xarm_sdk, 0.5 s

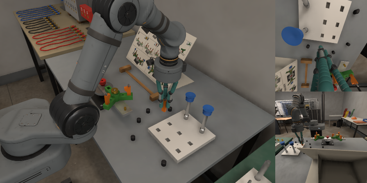R 551 -51 949, 1 0 -100, -62 -79 -1, 15. Base. Camera 108 -520 1523, 43 65 -63, 83 -56 0
arm.set_servo_cartesian([551.4, -51.3, 949.3, -179.5, -0.5, -38.2])
arm.set_gripper_position(99)
base.move(0.0, 0.0, 0.0)

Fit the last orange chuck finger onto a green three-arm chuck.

arm.set_servo_cartesian([544.0, 44.2, 973.8, -179.9, -0.5, 18.1])
arm.set_gripper_position(46)
base.move(0.0, 0.1, 0.0)
